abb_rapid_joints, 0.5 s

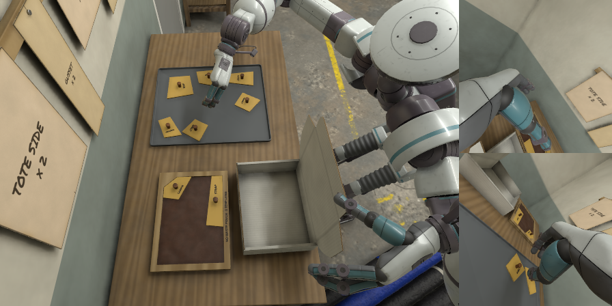R joints 128 69 -80 121 91 -44 -25, 718 -192 1003, 49 7 -87, 28 93 23, 35, tips 21 30 153, 34 86 154, 9 86 155. L joints 62 74 33 133 74 -89 118, 562 424 1285, 73 -60 -33, -59 -79 15, 119, tips 21 13 152, 30 -130 154, 6 -130 154. Torso joints 278. Base. Camera 768 520 1834, -8 -49 -87, -98 19 -1
T_ROB_R: MoveAbsJ [128.3,69.1,-79.9,121.0,91.2,-43.6,-25.2], vmax, fine, tool0;
T_ROB_R: g_MoveTo 34.9;
T_ROB_R: Set_thumb [21.1,30.4,153.4];
T_ROB_R: Set_index [33.7,85.9,154.2];
T_ROB_R: Set_middle [9.0,85.5,154.5];
T_ROB_L: MoveAbsJ [61.9,74.3,33.2,132.6,74.1,-89.4,117.9], vmax, fine, tool0;
T_ROB_L: g_MoveTo 119.0;
T_ROB_L: Set_thumb [21.4,13.5,151.9];
T_ROB_L: Set_index [29.9,-129.6,153.6];
T_ROB_L: Set_middle [5.8,-130.1,154.5];
Set_torso [277.5];
Set_base [0.0,0.0,0.0];

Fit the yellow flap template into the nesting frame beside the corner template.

T_ROB_R: MoveAbsJ [127.9,76.9,-78.0,112.2,110.8,-55.1,-43.5], vmax, fine, tool0;
T_ROB_R: g_MoveTo 34.6;
T_ROB_R: Set_thumb [21.0,30.8,152.9];
T_ROB_R: Set_index [34.0,86.3,154.6];
T_ROB_L: MoveAbsJ [61.9,74.5,33.1,132.6,74.2,-89.3,118.0], vmax, fine, tool0;
T_ROB_L: Set_thumb [21.3,13.5,151.9];
Set_base [-0.2,-0.1,0.0];
